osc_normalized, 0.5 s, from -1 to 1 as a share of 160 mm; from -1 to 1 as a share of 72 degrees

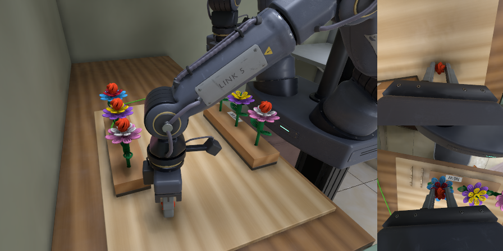R 309 -110 177, -12 -3 -99, -25 97 0, 26. L 590 188 27, 0 0 -100, 26 96 0, 26. Base. Camera 681 511 432, -32 -79 -53, -93 37 2

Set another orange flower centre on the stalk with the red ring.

[-0.001, -0.002, 0.002, 0.000, 0.000, 0.000, 0.24, 0.000, 0.000, 0.000, 0.000, 0.000, 0.000, 0.54, 0.000, 0.000, 0.000]
